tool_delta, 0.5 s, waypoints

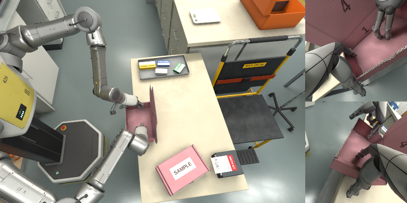R -70 946 273, 2 100 -9, 0 9 100, 104, tips 9 -10 133, 25 112 135, 7 128 132, -11 42 69. L -133 919 461, -17 97 15, -98 -15 -15, 104, tips 9 10 133, 26 -111 135, 14 -114 135, -11 -44 71. Base. Camera 1728, 0 88 48, 100 0 0

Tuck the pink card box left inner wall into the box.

R502489518505503502488t500500500i500497501m499458504r500498505 L498493503495494498499t500501500i499497499m477507500r500500500 B500500500
